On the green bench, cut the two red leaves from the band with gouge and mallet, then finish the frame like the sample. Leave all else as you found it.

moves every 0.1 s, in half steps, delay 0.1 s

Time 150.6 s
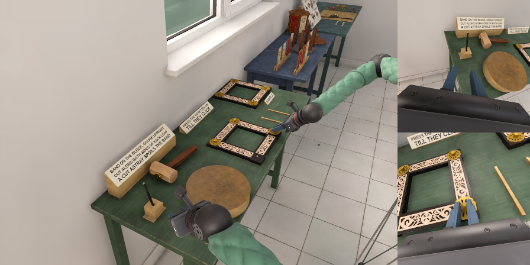C535 R592717569439567542556499583015e728652614 L482674402456561566583500556030e583628266

R502502499
R502506499
hold
hold
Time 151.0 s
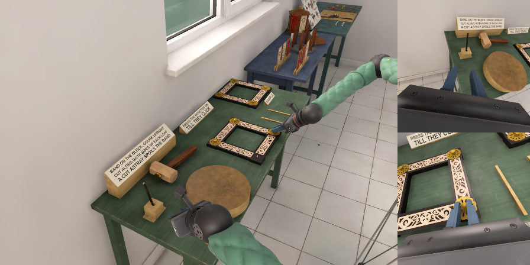C535 R592718569439567542556499583015e728653614 L482674402456561566583500556030e583628266

hold
R502502501
R502508501
R502512501
R502514501
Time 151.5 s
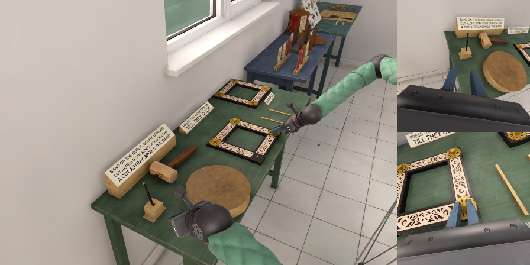C535 R592719569439567542556500583015e728654613 L482674402456561566583500556030e583628266

hold
hold
hold
R502506501
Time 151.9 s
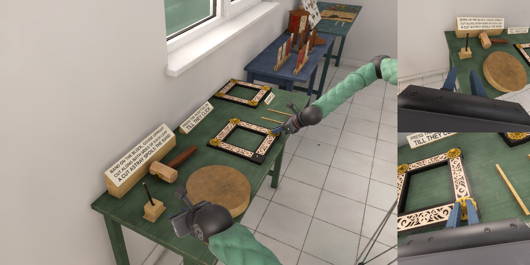C535 R592719569438566542556500583015e728654613 L482674401456561566583500556030e583629266

R502498501
hold
hold
hold
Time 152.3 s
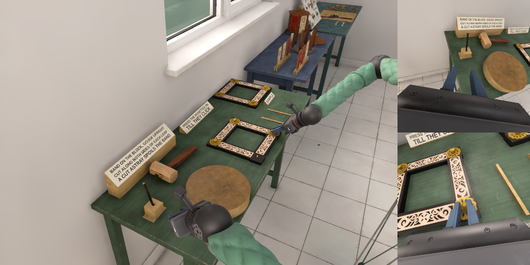C535 R592719569439567542556500583015e728654613 L481674402456561566583500556030e583628266

R504498499500502500519 L504496499500500500504
hold
hold
hold
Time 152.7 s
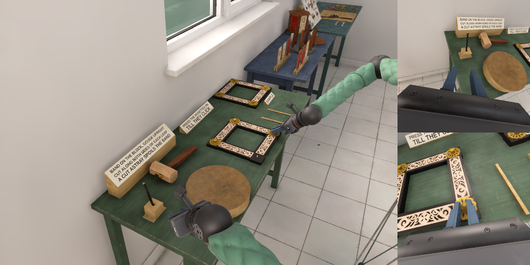C535 R592719569439567542557500582027e728654613 L482674402456561566583500556034e583628266

hold
hold
R502494501 L504504501498498501500
R502486501 L505520503
R506470505 L508546506500494500500
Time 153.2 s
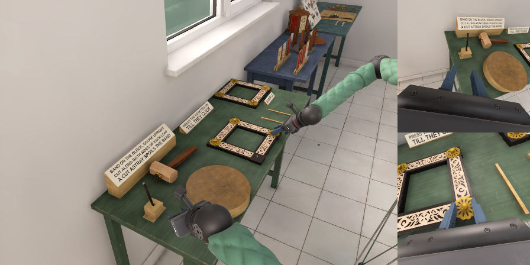C535 R592718569439567542557500582034e728654613 L482675402456562565583500556034e583629266

R509448508e510476505 L513576509500492500500
R518426518501500502500e525458507 L521592515499486498500
R528408529 L529592521497478497500
R541412540 L540568530496466495500
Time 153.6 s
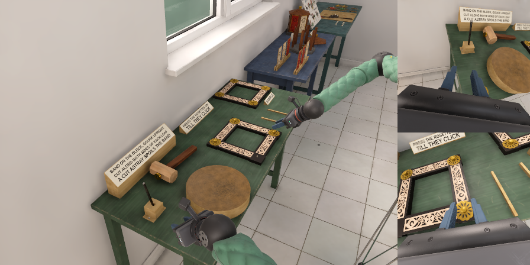C535 R594707571439567542557500582034e735646614 L484691404452563561578499562034e581634268

R551424552501502502500 L554540540494454495500e474586531
R557438560 L564516546494446493500
R565442570501502504500 L569508548494440493500
R570444575 L564504546494442493500
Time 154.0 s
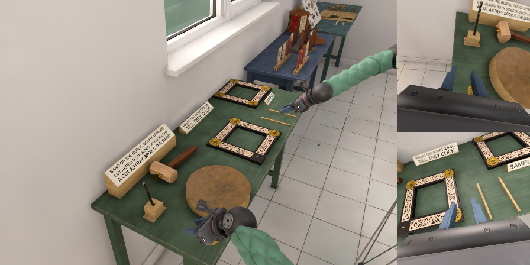C535 R604692582439566543557500582034e754637612 L496700412438567541554499584034e575652275

R572446575 L550512535496458495500
R567448570502502501500 L533518521497474497500e471562550
R550460550 L517528509498486499500e482532530
R534474532 L510532505
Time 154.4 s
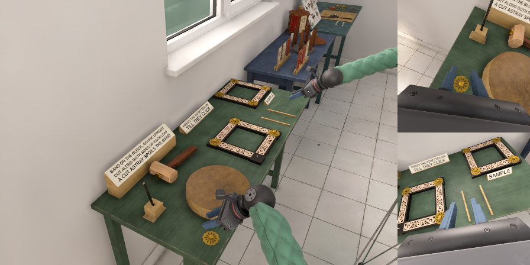C535 R618682597438565544558500581034e774631606 L505703418431570521529500596034e570666284

R515488514501500502500 L505536503
L505534503500498500500
L507532502
L504528501500498500500
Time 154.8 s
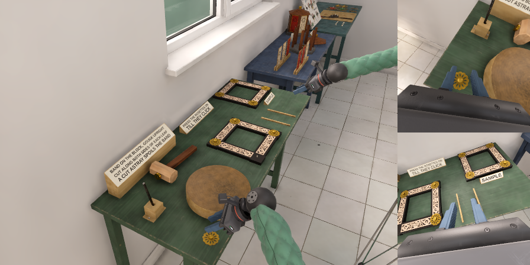C535 R621680600438564545558500581034e777630605 L506711419431570520527500596034e570670286

L504518499
L504510499
L504504499
hold
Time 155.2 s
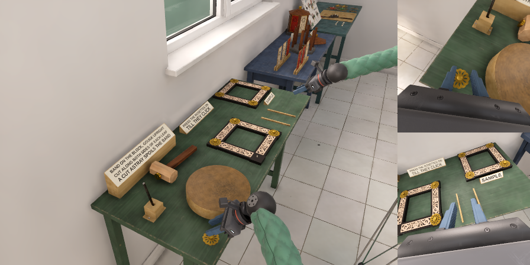C535 R621680600438564545558500581034e777630605 L506715420431570519527500596034e571672286

hold
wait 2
L499498498
R501496498 L499498496
L499498496
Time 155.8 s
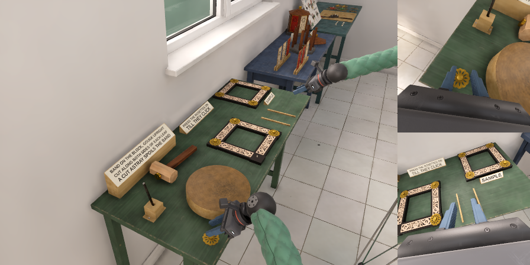C535 R621680600438564545558500581034e777630605 L506715419431570519527500596034e571672286

hold
hold
L501504498
L501510498
L503520495
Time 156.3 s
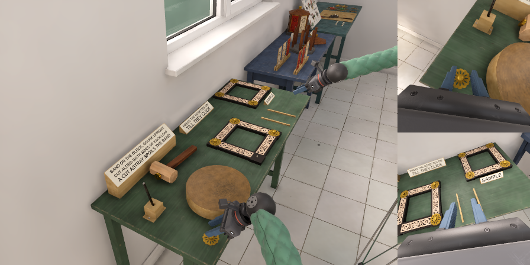C535 R621680600438564545558500581034e777630605 L506716419431570519527500596034e571672286

L503528495
L503530495
L503524497
L502514499
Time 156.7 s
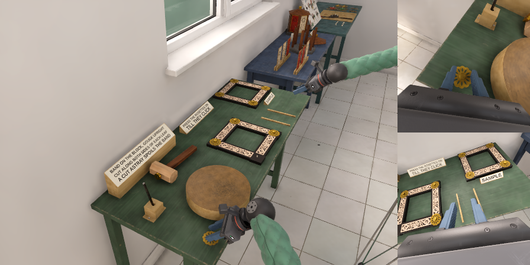C535 R621680600438564545558500581034e777630605 L506721418431570519527500596034e572674285

L502506499
hold
L501498498
hold
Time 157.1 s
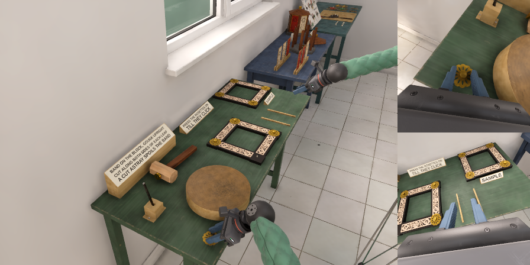C535 R621680600438564545558500581034e777630605 L506723419431570519527500596034e573674286

hold
L502498499500500500466
hold
hold
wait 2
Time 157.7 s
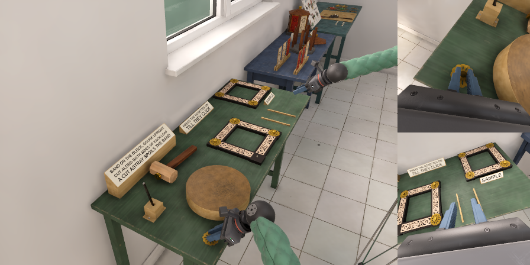C535 R621680600438564545558500581034e777630605 L507723419431570519527500596015e573674286

hold
L501494498
L501488498
L499472498
L499454498
